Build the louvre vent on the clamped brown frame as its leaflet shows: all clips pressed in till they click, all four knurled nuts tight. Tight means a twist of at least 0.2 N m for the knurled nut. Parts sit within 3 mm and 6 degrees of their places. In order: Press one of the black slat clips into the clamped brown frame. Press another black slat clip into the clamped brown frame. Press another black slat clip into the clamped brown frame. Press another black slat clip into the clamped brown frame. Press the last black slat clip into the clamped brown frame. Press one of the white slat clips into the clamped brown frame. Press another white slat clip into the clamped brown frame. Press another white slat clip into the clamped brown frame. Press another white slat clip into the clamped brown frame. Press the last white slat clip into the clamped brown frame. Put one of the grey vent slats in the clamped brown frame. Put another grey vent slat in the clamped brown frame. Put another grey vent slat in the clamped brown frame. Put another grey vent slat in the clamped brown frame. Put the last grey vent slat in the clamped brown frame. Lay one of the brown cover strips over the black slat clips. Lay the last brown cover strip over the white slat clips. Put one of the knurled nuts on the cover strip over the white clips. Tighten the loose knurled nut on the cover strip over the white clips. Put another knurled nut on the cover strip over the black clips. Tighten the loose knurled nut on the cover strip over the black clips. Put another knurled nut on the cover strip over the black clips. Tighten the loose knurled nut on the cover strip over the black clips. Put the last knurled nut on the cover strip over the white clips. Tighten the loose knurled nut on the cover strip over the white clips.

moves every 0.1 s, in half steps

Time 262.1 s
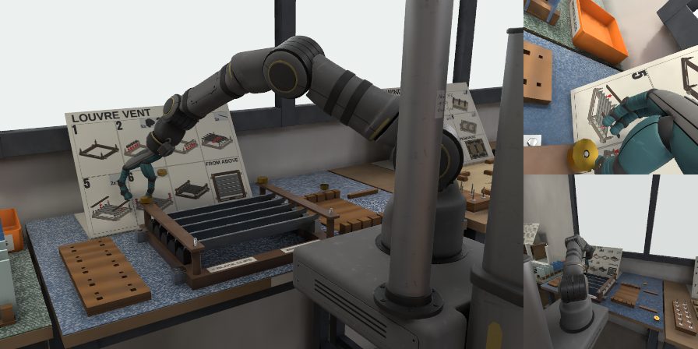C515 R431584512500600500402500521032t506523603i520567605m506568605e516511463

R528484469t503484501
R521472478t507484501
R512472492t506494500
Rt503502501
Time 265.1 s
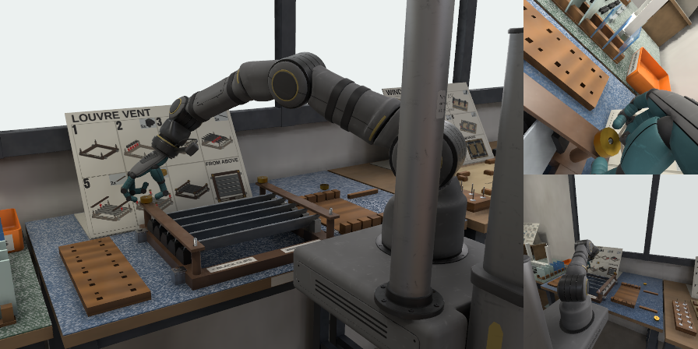C515 R435586509500600500407500463023t513514591i514563591m505537562e517518475

Rt501503500i501495500
Rt500502500i500495500
Rt500503500i500495500
Rt500503500i500495500
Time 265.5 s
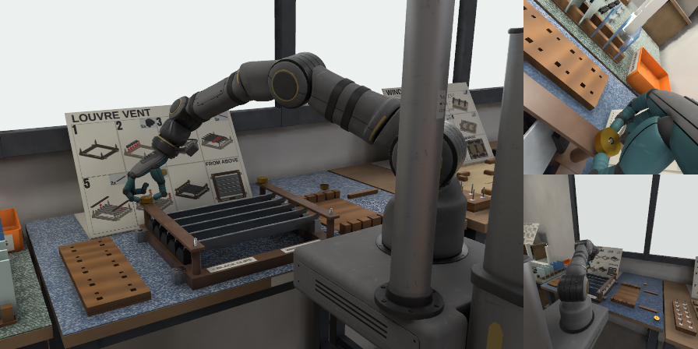C515 R435586509500600500407500463016t514518591i514557592m505537563e517518475

Rt500504500i500499500
Rt501504500
R504498502500514500500t500505498i501493497m500500499
R501498502500542500500t501511495i503486493m500500497
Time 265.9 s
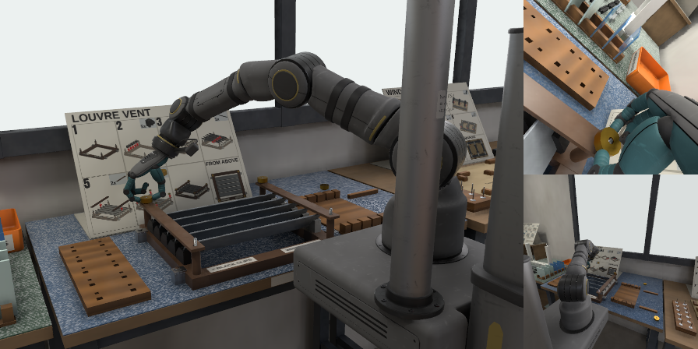C515 R435586509500600500407500464013t514521591i514556592m505537563e518517475

R501498502500566500500t502517492i504481489e504448449
R503498501501582502500m500500497
R503498501501586502500t504519492i503481489m500500497
R503500501500588500500
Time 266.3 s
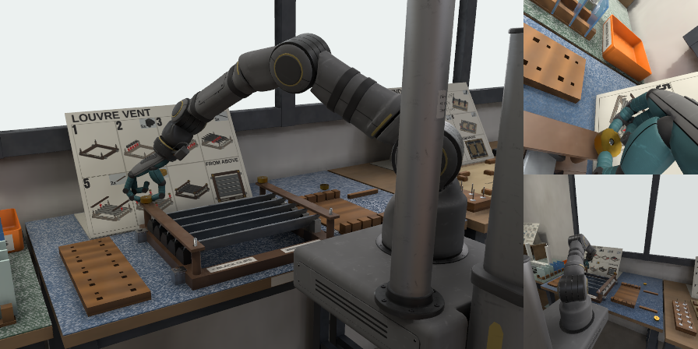C515 R435586509500600500400500504012t511521591i515555592m505537559e518509466

R504500502500588500500m500500497
R504500502500590500500
R504500502500576500500
Rt509518491m500500498
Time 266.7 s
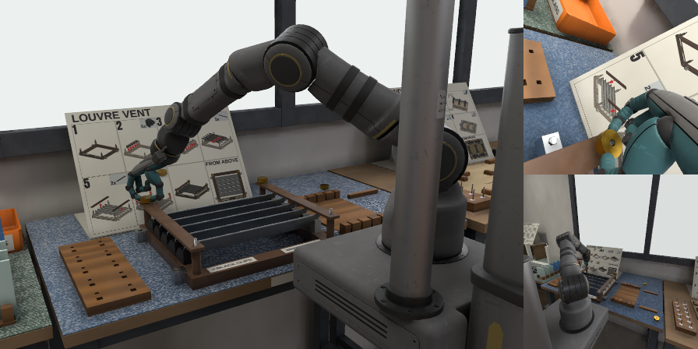C515 R435586508500600499413500549012t507522591i516555592m505537556e515508452

R504500502500524500500
hold
Rt512519491m500501498
hold
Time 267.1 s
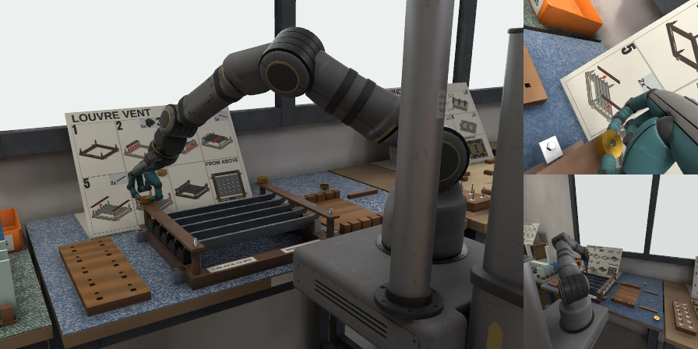C515 R435586508500600499418500557012t507522591i516555592m505537554e514509449

R505500504502506499500
R505500504502524499500
R505500504500540500500t513519490
R504500502500538500500
